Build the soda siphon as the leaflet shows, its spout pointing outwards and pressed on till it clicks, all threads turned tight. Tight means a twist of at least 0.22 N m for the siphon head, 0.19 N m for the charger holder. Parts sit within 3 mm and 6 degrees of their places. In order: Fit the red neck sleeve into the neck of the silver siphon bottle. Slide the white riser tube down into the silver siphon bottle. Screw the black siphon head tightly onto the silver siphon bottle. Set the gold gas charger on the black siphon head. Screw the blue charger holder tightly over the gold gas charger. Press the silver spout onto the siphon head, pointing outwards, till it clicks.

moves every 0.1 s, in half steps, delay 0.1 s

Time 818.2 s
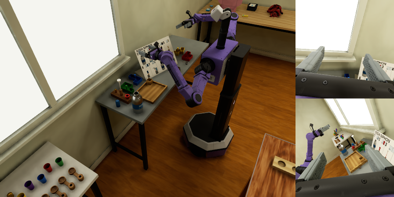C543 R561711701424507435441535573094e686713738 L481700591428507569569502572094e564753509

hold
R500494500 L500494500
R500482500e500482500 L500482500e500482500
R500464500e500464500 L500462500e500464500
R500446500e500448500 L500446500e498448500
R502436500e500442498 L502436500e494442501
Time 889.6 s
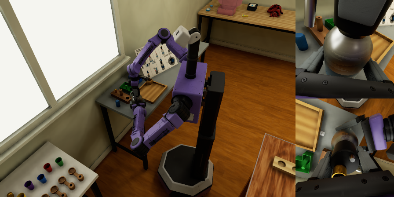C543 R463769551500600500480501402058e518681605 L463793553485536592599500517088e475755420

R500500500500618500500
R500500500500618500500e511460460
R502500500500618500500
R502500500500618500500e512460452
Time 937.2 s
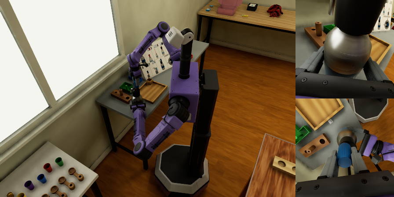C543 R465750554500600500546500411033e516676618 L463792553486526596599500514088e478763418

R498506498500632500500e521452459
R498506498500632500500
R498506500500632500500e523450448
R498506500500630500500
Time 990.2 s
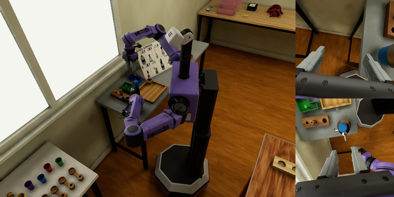C543 R460712546498600499585501447034e508678613 L443778507452582532556500583094e470715408

done
